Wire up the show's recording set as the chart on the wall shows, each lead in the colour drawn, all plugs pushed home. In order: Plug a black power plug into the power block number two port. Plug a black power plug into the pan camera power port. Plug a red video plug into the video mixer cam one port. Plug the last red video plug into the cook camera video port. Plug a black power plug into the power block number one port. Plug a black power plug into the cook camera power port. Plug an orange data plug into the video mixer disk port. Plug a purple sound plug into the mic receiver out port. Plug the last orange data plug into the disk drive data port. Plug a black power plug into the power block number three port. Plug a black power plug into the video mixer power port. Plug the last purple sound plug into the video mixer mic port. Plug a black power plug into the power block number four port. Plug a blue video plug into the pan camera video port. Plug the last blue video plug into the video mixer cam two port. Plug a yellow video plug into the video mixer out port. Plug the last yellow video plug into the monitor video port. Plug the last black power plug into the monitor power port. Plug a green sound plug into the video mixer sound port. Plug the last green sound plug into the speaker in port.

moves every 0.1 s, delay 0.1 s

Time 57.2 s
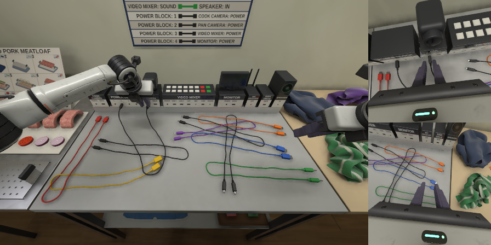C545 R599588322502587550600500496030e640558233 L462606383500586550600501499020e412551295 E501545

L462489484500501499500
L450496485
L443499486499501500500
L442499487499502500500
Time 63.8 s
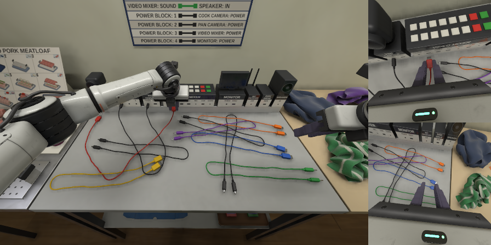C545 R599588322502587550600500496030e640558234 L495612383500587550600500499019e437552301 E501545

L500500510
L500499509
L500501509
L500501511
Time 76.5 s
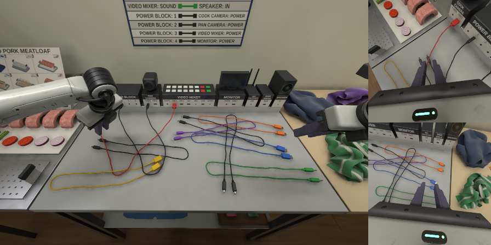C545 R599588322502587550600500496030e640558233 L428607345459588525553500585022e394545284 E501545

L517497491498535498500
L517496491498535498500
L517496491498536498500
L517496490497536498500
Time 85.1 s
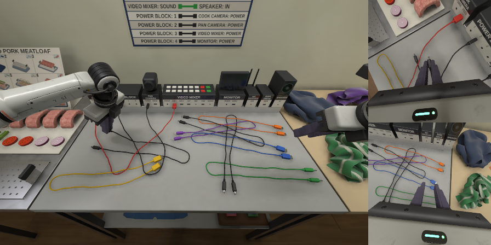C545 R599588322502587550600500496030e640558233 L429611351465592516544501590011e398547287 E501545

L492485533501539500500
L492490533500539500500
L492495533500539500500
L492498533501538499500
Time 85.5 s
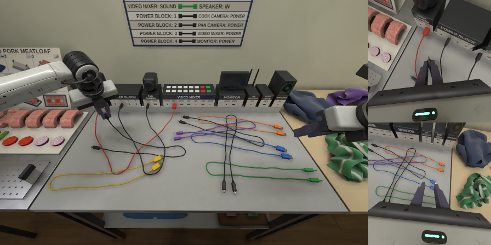C545 R599588322502587550600500496030e640558233 L426605363477592532582500557011e393544283 E501545

L492502532501535499500
L494510528501525500500
L498517524501514501500
L499518517501506501500
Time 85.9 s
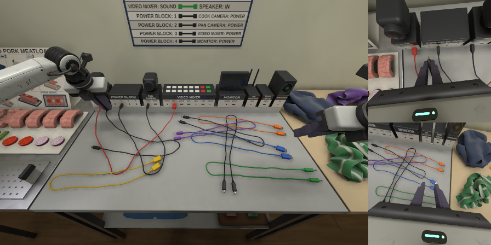C545 R599588322502587550600500496030e640558233 L422606378499592538600500504011e394545283 E501545

L500514510
L501508504
hold
L500500500
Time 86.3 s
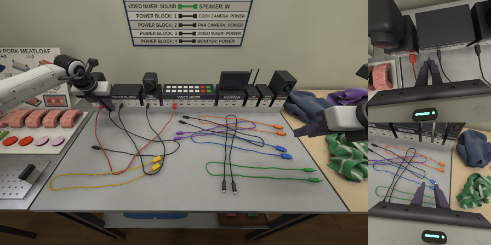C545 R599588322502587550600500496030e640558233 L422612383500592539600500499011e397547286 E501545

L500500500
hold
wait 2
L500501506
L500503512500501499500
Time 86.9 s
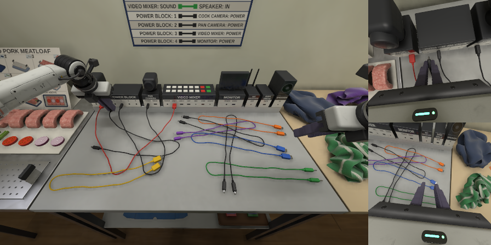C545 R599588322502587550600500496030e640558233 L422612384500592539600500499011e397547286 E501545

L501502512
L500501509
L499500508
L499500510
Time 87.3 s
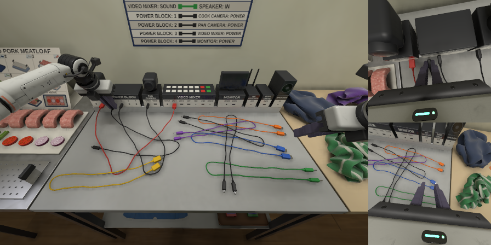C545 R599588322502587550600500496030e640558234 L422613388501592539600499498011e402548289 E501545

L499500512
L499500513
L499500512
L499500507
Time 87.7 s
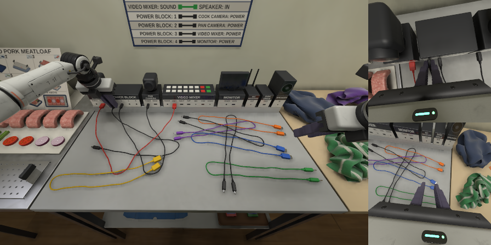C545 R599588322502587550600500496030e639559234 L422613390501593537600499498011e406548292 E501545

L499500503
L499500499
L499500498
hold
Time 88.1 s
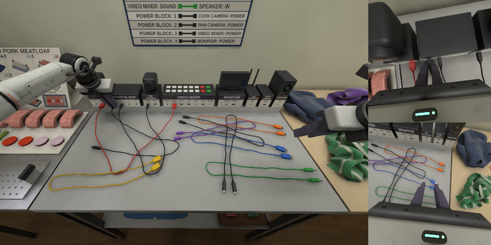C545 R599588322502587550600500496030e640558233 L422613390501592539600500498011e404548290 E501545

hold
L500500499499500501510
L500500499499500501509
hold
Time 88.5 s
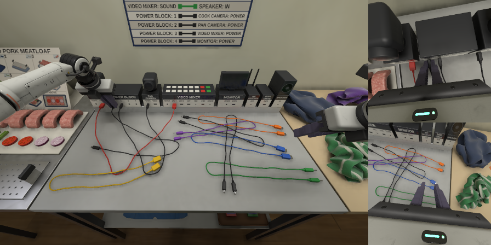C545 R599588322502587550600500496030e640558233 L422613390501592539600500498011e404548290 E501545

hold
hold
hold
L500499499
L500494495
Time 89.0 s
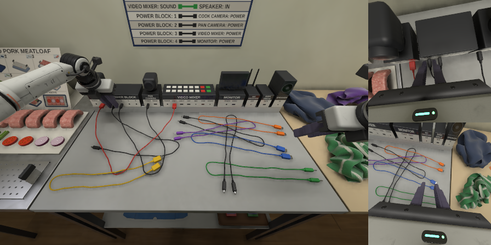C545 R599588322502587550600500496030e640558233 L422613390500592539600500498020e404548290 E501545

L500487490500499500500
L500480483501498500500
L500478477501495500503
L499484472501484500500e481489486
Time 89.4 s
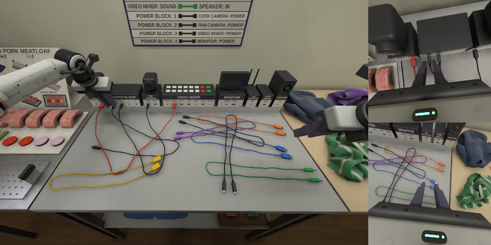C545 R599588322502587550600500496030e640558233 L422608385500592539600500500020e399546287 E501545

L500494469501473500500
L501502467502466500500
L500506466502462501500
L500507464502460502500
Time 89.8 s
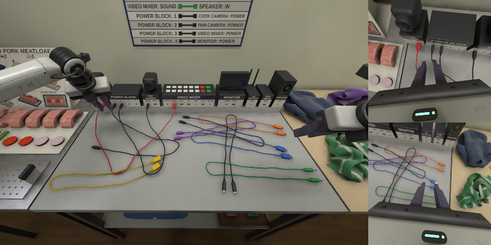C545 R599588322502587550600500496030e640558233 L422604372485591540594500535023e392543282 E501545

L501506464502460502500
L501506463501460502500
L501507462501461503500
L501506461500464503500
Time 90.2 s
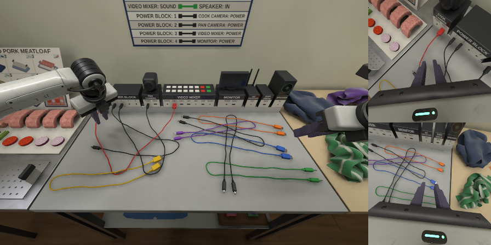C545 R599588322502587550600500496030e640558233 L422606356462589527558499582023e394545284 E501545

L500505461500469503500e507499506
L498503468499480502500e500491501
L497501477499491501500e495489497
L497501487
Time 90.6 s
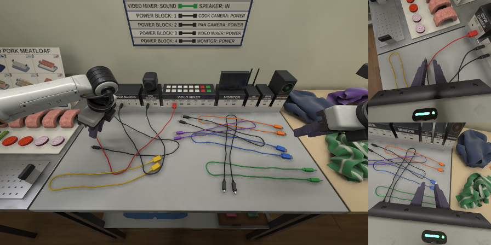C545 R599588322502587550600500496030e640558233 L421608340451586510518499598023e397545286 E501545

hold
hold
hold
hold
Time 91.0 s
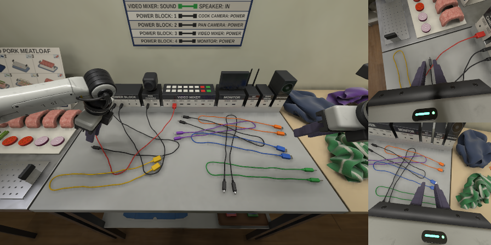C545 R599588322502587550600500496030e640558233 L420608337450586508515500599023e396543285 E501545

L492502501
L484505501500499499500
L487515501
L496524501500500500500
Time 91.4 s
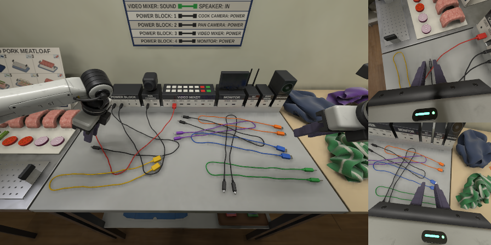C545 R599588322502587550600500496030e639558233 L417609338451587507515500599023e394543283 E501545

L500528500
L501527500
L500523500
L500519500
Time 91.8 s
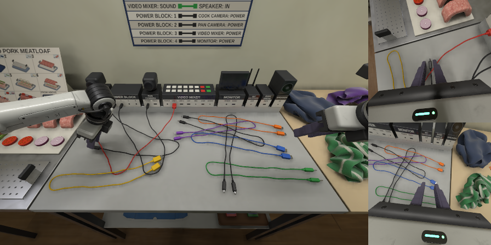C545 R599588322502587550600500496030e640558233 L416621338451587507515500599023e394548283 E501545

L500511500
hold
hold
L500502500499500500477
